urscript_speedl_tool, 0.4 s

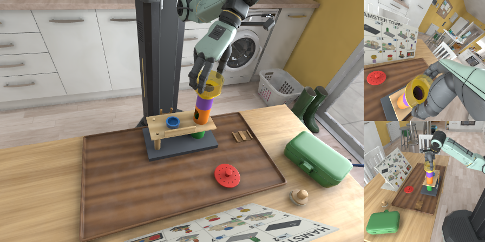R 120 364 526, 1 100 0, -69 1 -72, 87, tips 19 3 149, 31 109 150, 7 108 149, -13 51 67. Base. Camera 659, 6 73 68, 100 -9 0

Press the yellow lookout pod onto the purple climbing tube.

speedl(in_tool([0.000, 0.000, 0.000, 0.01, -0.01, -0.01]), a=5)
rq_move(47)
set_thumb([0.000, -0.015, 0.000])
set_index([0.000, 0.015, -0.001])
set_middle([0.000, 0.014, 0.000])
set_ring([0.000, -0.003, 0.006])
set_base([0.000, 0.000, 0.000])
